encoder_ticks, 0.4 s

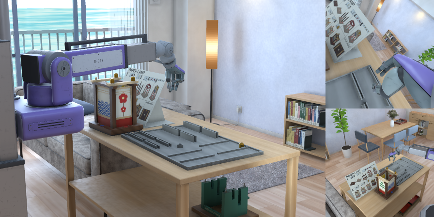R joints -18 91 168 9 -54 -13, 757 276 1013, 0 3 -100, 88 48 2, 28, tips 15 26 122, 24 69 123, 6 69 123, -8 31 78, -18 32 71. Torso joints 696. Base. Camera -507 -1617 1399, 53 82 -21, 84 -54 -1
1840,3089,168,2150,1429,1905,28,15,26,122,24,69,123,6,69,123,-8,31,78,-18,32,71,696,0,0,2048

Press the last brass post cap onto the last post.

1917,3051,171,2116,1469,1949,28,15,26,122,24,69,123,6,69,122,-9,31,78,-18,32,70,696,0,0,2048
